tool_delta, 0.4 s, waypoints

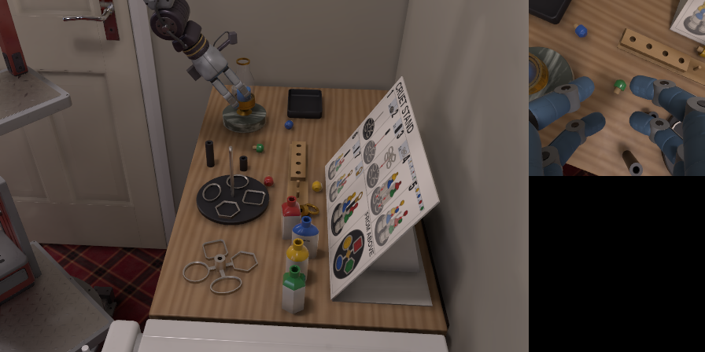R -63 662 1143, 56 82 8, 33 -13 -93, 30, tips 18 -27 146, 18 19 145, -18 19 145, -18 -19 145. Base. Camera 827, 0 62 78, 100 0 0

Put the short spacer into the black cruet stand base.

R451544539467512559506t500501501i500507502m500507502r500493502 B500500500
